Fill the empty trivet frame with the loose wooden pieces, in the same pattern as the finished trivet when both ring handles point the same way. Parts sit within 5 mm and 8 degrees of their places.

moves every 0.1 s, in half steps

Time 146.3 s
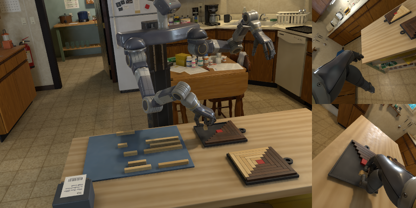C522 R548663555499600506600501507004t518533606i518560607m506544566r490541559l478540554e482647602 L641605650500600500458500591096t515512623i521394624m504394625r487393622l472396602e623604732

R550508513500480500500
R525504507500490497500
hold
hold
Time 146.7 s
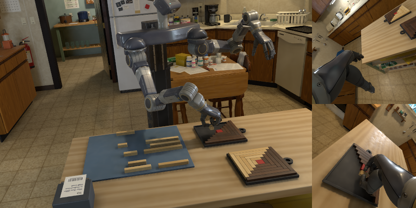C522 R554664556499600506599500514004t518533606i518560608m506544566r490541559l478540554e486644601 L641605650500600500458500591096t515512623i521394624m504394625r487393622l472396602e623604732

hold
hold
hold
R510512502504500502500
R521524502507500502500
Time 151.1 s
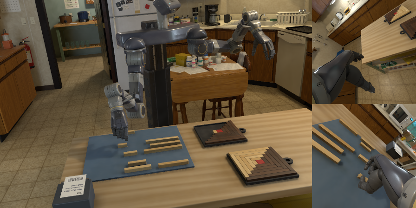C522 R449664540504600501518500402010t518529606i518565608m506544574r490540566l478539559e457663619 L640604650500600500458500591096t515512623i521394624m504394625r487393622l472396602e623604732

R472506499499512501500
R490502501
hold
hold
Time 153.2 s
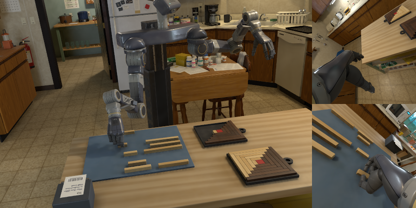C522 R446671539504600501513500401004t518532606i518559607m506544572r490540564l479539558e458664623 L641604650500600500458500591096t515512623i521394624m504394625r487393622l472396602e623604732

Rm500500497r500500497
Ri501496499m500500497r500500497l500500498
R499498501m500500497l500501498
R499492501m500500497r500501498
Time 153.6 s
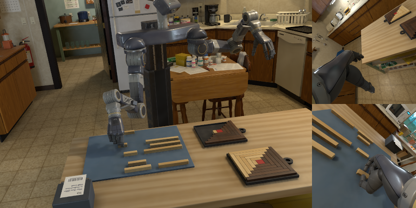C522 R446671539504600501513500401004t518533606i518559608m506544568r490540561l479540555e458664623 L641604650500600500458500591096t515512623i521394624m504394625r487393622l472396602e623604732

R499482501
R499472501
R503466503r500501499l500500499
R522472506
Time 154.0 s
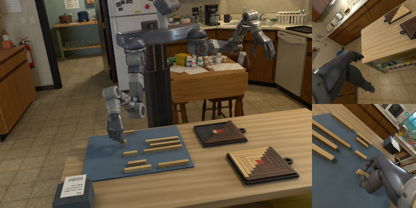C522 R446666539504600500513500401004t518533606i519559608m506544566r490541560l479540554e457663620 L640604650500600500458500591096t515512623i521394624m504394625r487393622l472396602e623604732

R550482513
R581486520
R605488525
R615488527
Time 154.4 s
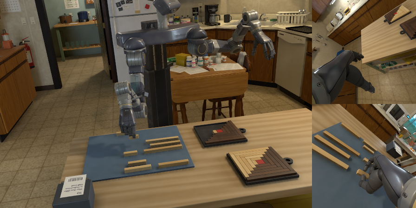C522 R463662543504600500513500401004t518533606i519559608m506544566r490542559l478540553e461665623 L640604650500600500458500591096t515512623i521394624m504394625r487393622l472396602e623604732

R615490527
R615492527
R614494528500498497500
R614496528
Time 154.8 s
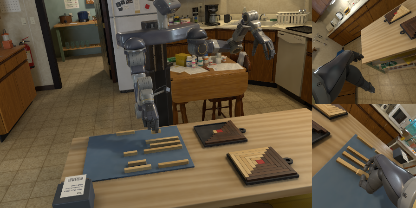C522 R490661549504600500513500401004t518533606i519559608m506544566r490542559l478540553e467665626 L641605650500600500458500591096t515512623i521394624m504394625r487393622l472396602e623604732

R615498527501500499500
R615498527
R612500527
R612502527
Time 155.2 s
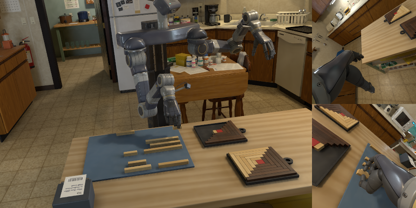C522 R516660556505600501513500401004t518533606i519559608m506544566r490542559l478540553e474664624 L641605650500600500458500591096t515512623i521394624m504394625r487393622l472396602e623604732

R614502525500500497500
R615502527
R612504527
R604506526
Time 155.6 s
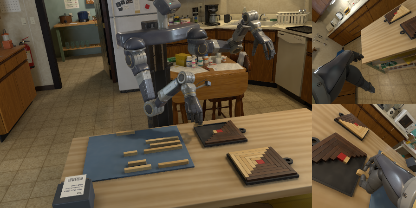C522 R542661562505600501513500401004t518533606i519559608m506544566r490542559l478540553e485660621 L641605650500600500458500591096t515512623i521394624m504394625r487393622l472396602e623604732

R594508525
R574508518
R550508513
R524506508
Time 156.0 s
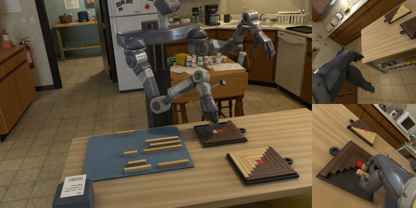C522 R559663566505600501513500401004t518533606i519559608m506544566r490542559l478540553e493656620 L641605650500600500458500591096t515512623i521394624m504394625r487393622l472396602e623604732

hold
R497498500
hold
hold
hold
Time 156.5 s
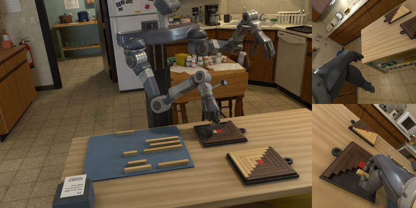C522 R560664566506600501513500401004t518533606i519559608m506544566r490542559l478540553e493655620 L641605650500600500458500591096t515512623i521394624m504394625r487393622l472396602e623604732

R496512481500504503500
R495524469498508507500
R497526476
R497524491499502501500
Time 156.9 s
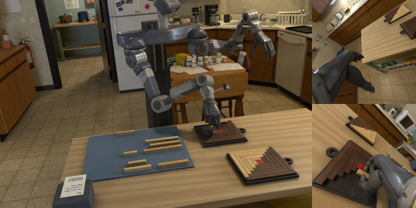C522 R560668561502600500510500400004t518533606i519559608m506544566r490542559l478540553e494655619 L641605650500600500458500591096t515512623i521394624m504394625r487393622l472396602e623604732

R500516497
R503508497
R506502497
R504500499t500502499i500497498
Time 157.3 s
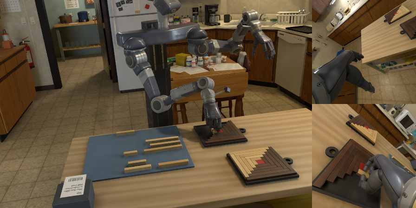C522 R561671561502600500509500400004t518533606i519559608m506544566r490542559l478540553e494655619 L641605650500600500458500591096t515512623i521394624m504394625r487393622l472396602e623604732

Rt500501500i500499500
Rt500499500i500501500
Rt500497500i500502500
Rt501496500i500504500
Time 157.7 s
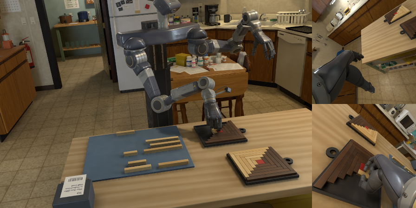C522 R561671560502600500509500400005t517532607i518560608m506544566r490542559l478540553e494655619 L641605650500600500458500591096t515512623i521394624m504394625r487393622l472396602e623604732

Ri500504500
R497498500i500504500
Ri500502500
Ri499502500m500500502r500500502l500500502
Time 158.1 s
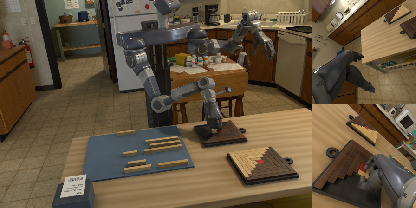C522 R561671560502600500509500400011t518529607i518564608m506544566r490542559l478540553e494654619 L641605650500600500458500591096t515512623i521394624m504394625r487393622l472396602e623604732

Rt499500500i499501500m500500505l500500503
Rm500500506l500500503
Rr500500502
Rl500500502
